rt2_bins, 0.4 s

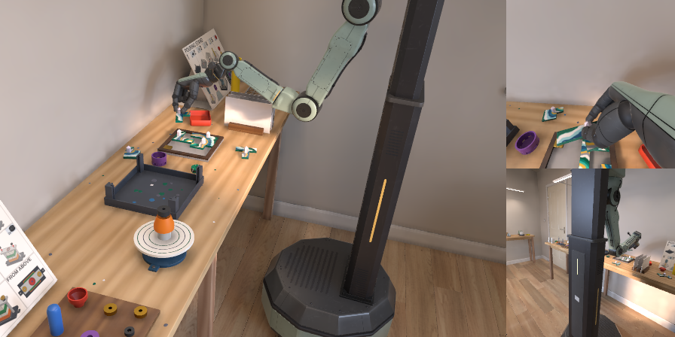R 683 102 939, 10 57 -82, 99 -17 1, 2, tips 20 41 148, 22 70 150, 8 54 77, -13 51 68. Base. Camera -51 1693 1678, 22 -84 -49, -95 -30 8

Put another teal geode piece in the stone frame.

0 123 135 122 128 128 150 255 128 128 128 128 128 128 128 128 128 128 128 128 128 128 128
